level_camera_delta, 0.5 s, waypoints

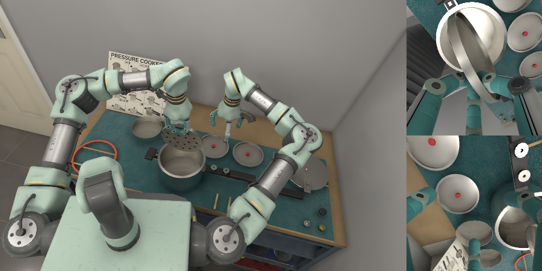R 141 740 661, -1 100 0, -89 -1 -45, 94, tips 0 -61 147, 44 25 147, -46 26 147. L -35 666 584, 7 100 2, 23 -4 97, 0, tips 0 10 145, 6 -4 145, -5 -4 145. Base. Camera 976, 5 76 64, 100 -7 0

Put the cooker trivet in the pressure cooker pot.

R501500500501500499461t500517500i480489500m519489500 L499502507475436492504t500487492i483510487m517510488 B500500500
